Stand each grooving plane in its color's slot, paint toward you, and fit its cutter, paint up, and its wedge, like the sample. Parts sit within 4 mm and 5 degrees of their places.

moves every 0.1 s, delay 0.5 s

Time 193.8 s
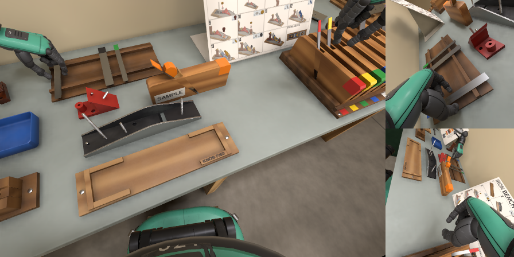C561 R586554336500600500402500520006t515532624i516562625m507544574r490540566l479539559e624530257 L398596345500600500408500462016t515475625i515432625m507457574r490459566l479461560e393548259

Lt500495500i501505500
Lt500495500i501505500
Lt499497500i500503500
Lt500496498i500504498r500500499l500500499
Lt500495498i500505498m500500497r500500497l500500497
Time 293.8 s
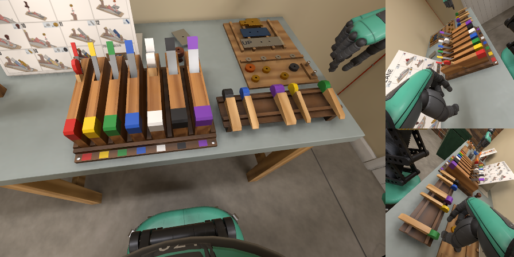C561 R596572333498600501401498485012t515527624i515565625m506544574r490540566l478539560e623537259 L389554306500600500412500453018t515476625i515430626m507457574r490460566l479461560e373532220

R500509500
R501519500
R501523500
R501519500
R500511500
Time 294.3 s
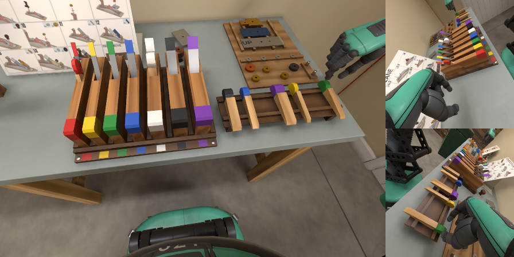C561 R597578333500600500401500485012t515527624i516566625m506544575r490540566l478539560e623538259 L389554306500600500412500453018t515476625i515430626m507457574r490460566l479461560e374532220

R500504500
hold
Rt500503500i500499500
Rt500505500i500493500
Ri500491500
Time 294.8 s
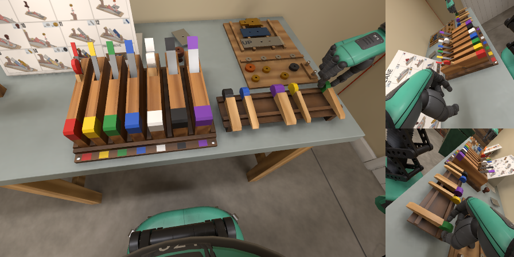C561 R597586333500600500401500485012t515527624i516566625m506544575r490540566l478539560e622540259 L389554306500600500412500453018t515476625i515430626m507457574r490460566l479461560e373532220

Rt500504500i500496500m501500500
Rt500504500i500499500
R500500500t500504499i500496499m500500499
Rt501508497i502490496m500500497r500501498l501500498
Rt501512496i502485495r500500497
Ri502487495m500500497r500500497l501500497
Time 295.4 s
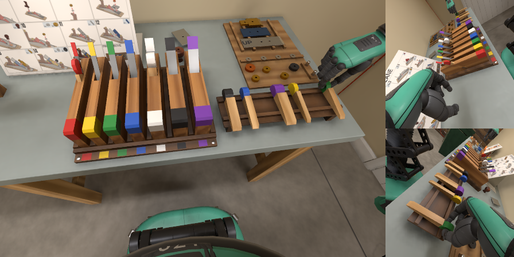C561 R597586334500600500401500485005t515531624i516559625m506543574r490540566l478539560e622540259 L389554306500600500412500453018t515476625i515430626m507457574r490460566l479461560e373532220

Rt501513496m500500497r500500497
Ri502488496m500500497r500500497l501500497
Rm500500497r500500497
hold
Rm500500497r500501497l500500498
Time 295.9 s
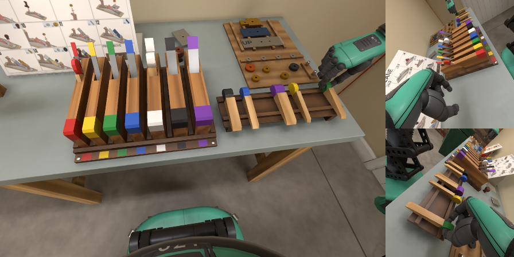C561 R597587334500600500401500485003t515533624i516558625m506544572r490540563l479539558e622540259 L389554306500600500412500453018t515476625i515430626m507457574r490460566l479461560e373532220

R500494500
R499485500t502513496m500500497l500501498
R494474500502500500500
R484465502506500501500m500501497r499501499l500501499
R475458503510500502500
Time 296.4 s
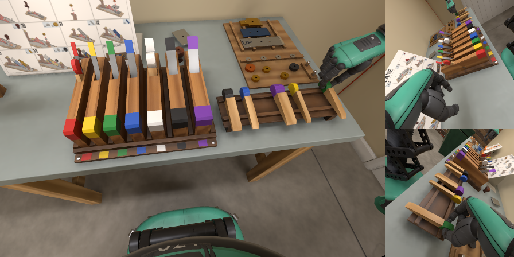C561 R597587334500600500401500485003t515533624i516558625m507544568r490540560l480539554e622540259 L389554306500600500412500453018t515476625i515430626m507457574r490460566l479461560e373532220

R469455504512500502500
R466456504513500502500r500501499l500501499
R463458504513500502500
R459463503513500502500
R454470503512500503500
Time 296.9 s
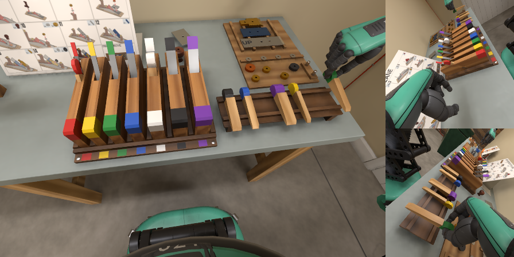C561 R593575334499600506401500485003t515533624i516558625m507545563r490541557l479540552e623538258 L389554306500600500412500453018t515476625i515430626m507457574r490460566l479461560e373532220

R449479502511500503500e497501508
R446488501510500502500e495506511
R444493499509500502500
R444496499508500502500
R444497499508500502500
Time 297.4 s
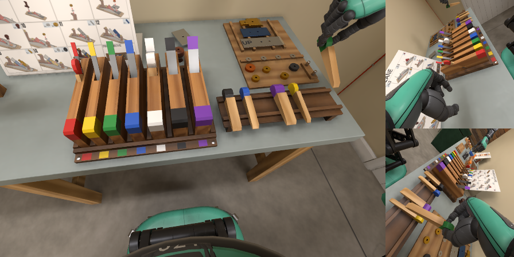C561 R574555337497596527401501485003t515533624i516558625m507545563r490542556l478541551e624533256 L389554306500600500412500453018t515476625i515430626m507457574r490460566l479461560e374532220

R443498499508500501500
R443498499508500501500
R443498499508500502500
R444498499508500502500e474509529
R444498499508500502500e471507529
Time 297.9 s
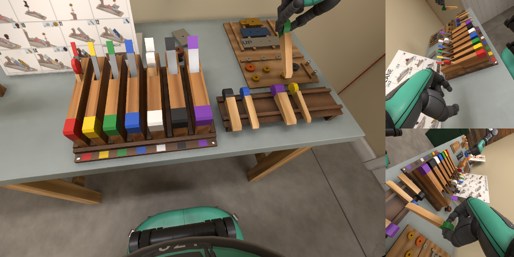C561 R547549337494591542401500485003t515533624i516558625m507545563r490542556l478541551e621538263 L389554306500600500412500453018t515476625i515430626m507457574r490460566l479461560e373532220

R444497499508500501500
R443497499508500501500
R443498499508500501500
R443499499508500502500
R444498499508500502500
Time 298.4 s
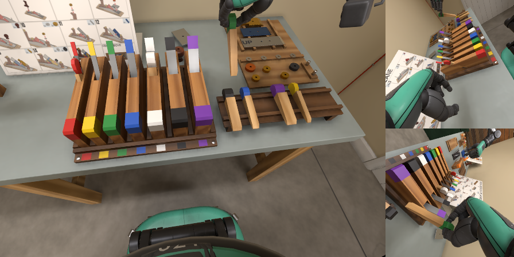C561 R518548337492584554401500486003t515533624i516558625m507545563r490542556l478541551e609545278 L389554306500600500412500453018t515476625i515430626m507457574r490460566l479461560e374532220

R444498500508500501500
R444499500508500501500
R444499500508500501500
R445500500508500501500
R446502500508500501500
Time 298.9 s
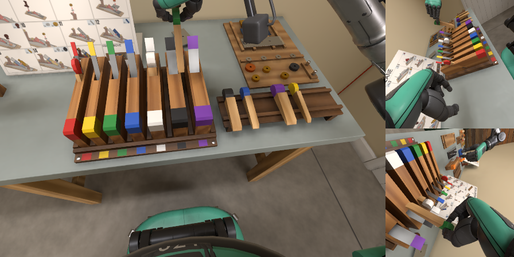C561 R489546337490576564401499486003t515533624i516558625m507545563r490542556l478541551e590548292 L389554306500600500412500453018t515476625i515430626m507457574r490460566l479461560e374532220

R458509500506500501500
R477517500504499501500
R493519501
hold
R501503500
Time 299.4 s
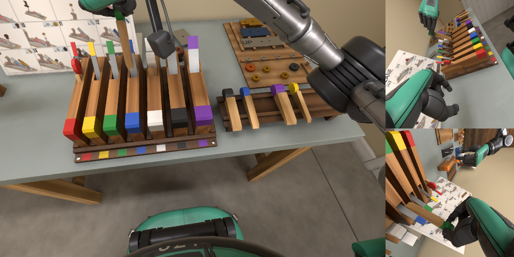C561 R461545337489567573401500486003t515533624i516558625m507545563r490542556l478541551e567547300 L389554306500600500412500453018t515476625i515430626m507457574r490460566l479461560e374532220

hold
hold
R499504503
R498509505
R498509505
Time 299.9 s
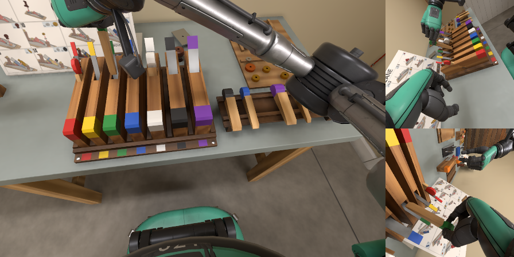C561 R452551337488564576401499485003t515533624i516558625m507545563r490542556l478541551e558550300 L389554306500600500412500453018t515476625i515430626m507457574r490460566l479461560e373532220

R498506504
R497504503
R497504502
R497504502
R498504503
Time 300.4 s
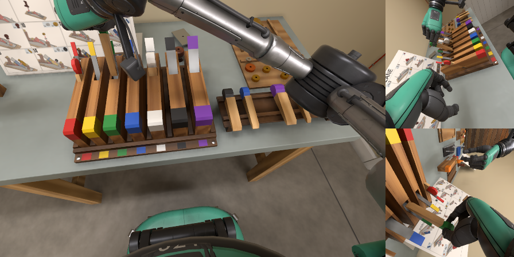C561 R451553338488564576401499485003t515533624i516558625m507545563r490542556l478541551e558551300 L389554306500600500412500453018t515476625i515430626m507457574r490460566l479461560e374532220

R498504502
R499504500
R500505497
R502506495
R503507493
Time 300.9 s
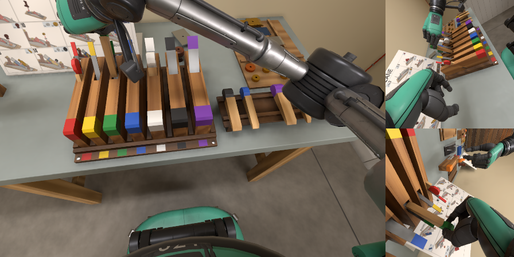C561 R450556339488564576401499485003t515533624i516558625m507545563r490542556l478541551e558552300 L389554306500600500412500453018t515476625i515430626m507457574r490460566l479461560e374532220

R503508493e505502499
R502506495
R501502498
hold
hold
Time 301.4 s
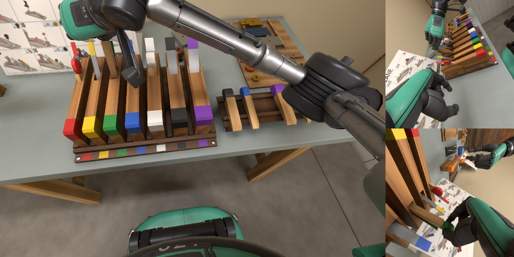C561 R450558339488564576401499485003t515533624i516558625m507545563r490542556l478541551e558553299 L389554306500600500412500453018t515476625i515430626m507457574r490460566l479461560e374532220

R500503498499500500500t503520493i504481492m500500501r500501500
R501507497497500500500t504526489i505476488
R502512493497499500500i503475487
R502514491498499500500t502526489i502474487m500500499
R502516487
R502516486499500500500
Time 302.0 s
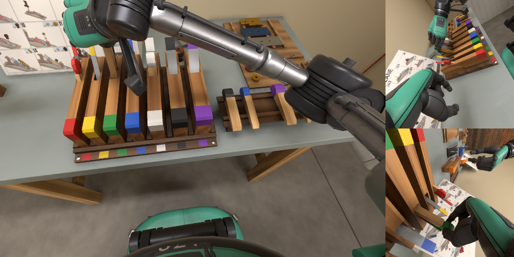C561 R451560337488564576401499485003t515533624i516558625m507545563r490542556l478541551e559554299 L389554306500600500412500453018t515476625i515430626m507457574r490460566l479461560e374532220

R502513488
R502510491
R501508491
R501507491
R500505493
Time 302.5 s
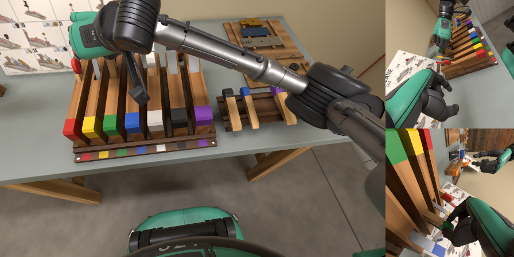C561 R451566333487566574401498484002t516534624i517557625m507545563r490543556l478541551e561557297 L389554306500600500412500453018t515476625i515430626m507457574r490460566l479461560e374532220

hold
hold
R499500499
R499499502
hold
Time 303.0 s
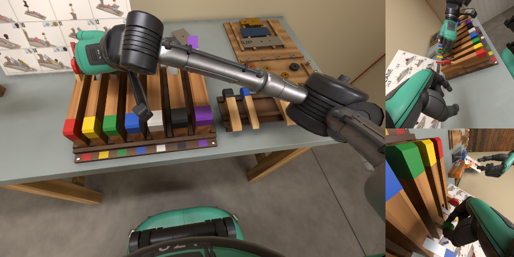C561 R452571329487566574401498485002t515534624i516558625m507545562r490543556l478541551e563560295 L389554306500600500412500453018t515476625i515430626m507457574r490460566l479461560e374532220

hold
hold
hold
hold
hold
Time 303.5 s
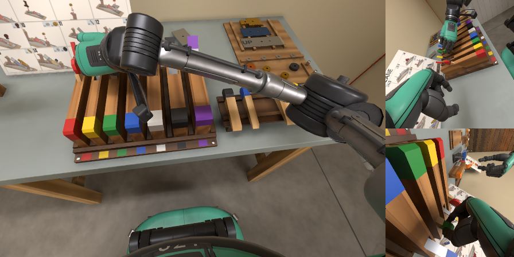C561 R452572330487567574401498485002t516534624i517557625m507545562r490543556l478541551e562560295 L389554306500600500412500453018t515476625i515430626m507457574r490460566l479461560e374532220

R500498501
hold
R500499500
hold
Rt504526489i504474488
Rt503520493i503480492
Rt501507498i501493498
Rt499499500i499500500
Rt499499500i499501500
Rt499499499i499502499
Rt500498499i499502499
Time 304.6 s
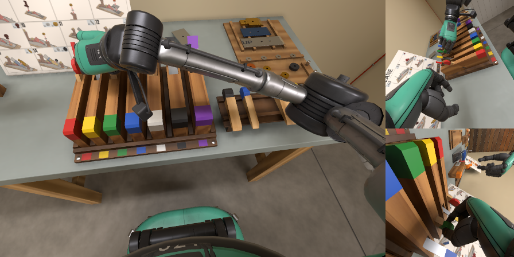C561 R452571330487567574401498485002t516534624i517558625m507545562r490543556l478541551e562560296 L389554306500600500412500453018t515476625i515430626m507457574r490460566l479461560e374532220

Rt500496500i499504500m500499502r500499501l500499501
Ri499504500m500500502r500500503l501498503
R500498499i499504500m500499507r500499504l501498505
R501492493i499502500m500499504r500497505
R502484488498500500500t499500500m500499507r500498505
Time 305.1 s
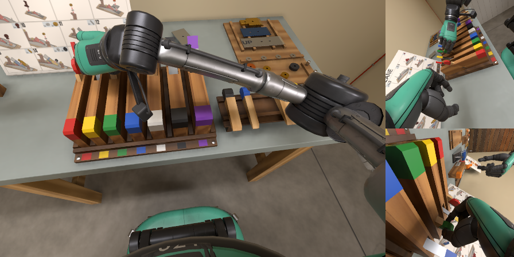C561 R452571330487567574401498485006t516532624i517560625m507545562r490543556l478541551e562560296 L389554306500600500412500453018t515476625i515430626m507457574r490460566l479461560e374532220

R503471490492500499500r500499505l500500502
R506463494486500498500t500499500i500501500m499500505
R520469497483500497500l500500502
R535484498482500497500l500500502
R548497500483500497500
